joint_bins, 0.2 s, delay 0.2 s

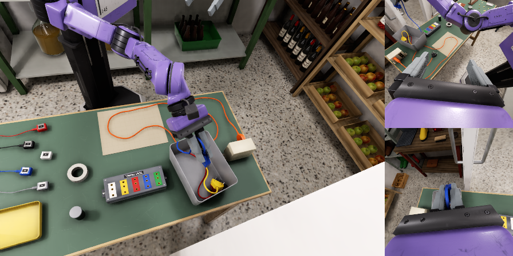R joints 80 -10 -130 60 -68 76 -29, 765 -458 285, 73 -33 -60, -48 -87 -9, 14. L joints 142 33 44 91 29 -72 109, 499 29 358, -12 -84 -54, -97 22 -14, 94. Torso joints 746. Camera 772 -722 792, -12 53 -84, 88 45 16

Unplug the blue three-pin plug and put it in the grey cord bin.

136 131 135 99 112 109 127 0 128 128 128 128 128 128 128 255 128
